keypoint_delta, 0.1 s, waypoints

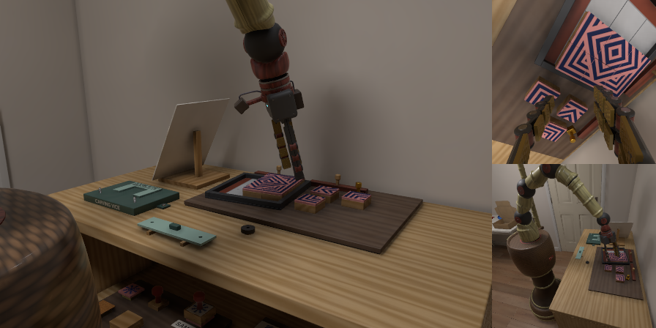R 106 220 880, 24 95 17, -12 -15 98, 61. Base. Camera 319, 0 24 97, 100 1 0

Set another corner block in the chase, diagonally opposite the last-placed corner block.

R530499492504500504478504499 B501500500
